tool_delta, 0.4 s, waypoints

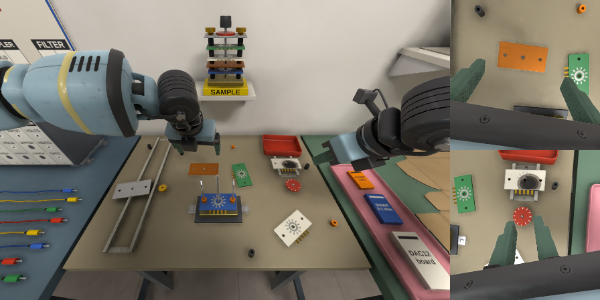R 241 285 275, -13 87 48, 96 -1 27, 24. L -77 324 350, 3 94 35, 100 0 -9, 101. Base. Head 0 43. Camera 442, 0 68 73, 100 0 0

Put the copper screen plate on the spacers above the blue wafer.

R500499501501500499500 L493500574503499491509 B500500500 E500500
